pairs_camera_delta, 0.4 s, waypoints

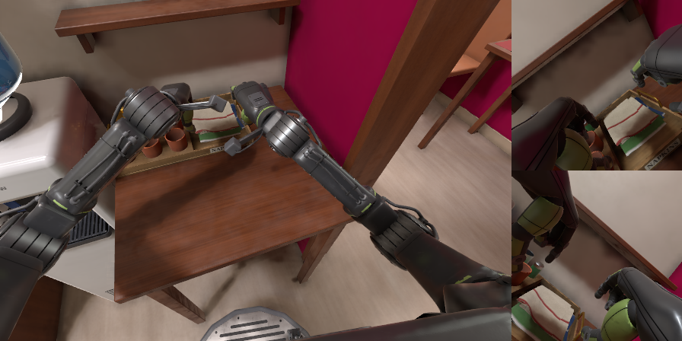R -42 -162 621, -26 -3 96, -36 -92 -13, 30, tips 15 16 124, 15 78 125, 6 44 74, -10 40 66, -21 39 60. L -160 -132 596, 2 30 95, 15 94 -30, 30, tips 15 -16 125, 15 -78 125, 7 -44 74, -10 -40 66, -21 -39 59. Base. Head -8 52. Camera 535, 0 -61 -79

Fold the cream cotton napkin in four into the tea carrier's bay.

R: position x=+24 y=+7 z=-25 rotation rx=+0.7 ry=-2.0 rz=+0.3 grip=+10 thumb thumb_x=+0 thumb_y=-8 thumb_z=+0 index index_x=-1 index_y=+7 index_z=+0 middle middle_x=+0 middle_y=-1 middle_z=+0 ring ring_x=+0 ring_y=+0 ring_z=-1 little little_x=+0 little_y=+0 little_z=+0 | L: position x=-10 y=+16 z=-30 rotation rx=+2.8 ry=-1.1 rz=+0.8 grip=+10 thumb thumb_x=+0 thumb_y=+8 thumb_z=+0 index index_x=+0 index_y=-7 index_z=+0 middle middle_x=+0 middle_y=+0 middle_z=-1 ring ring_x=+0 ring_y=+0 ring_z=+0 little little_x=+0 little_y=+0 little_z=+0 | base forward=+0 left=+0 turn_left=+0.0 | head pan=-0.1 tilt=-0.1
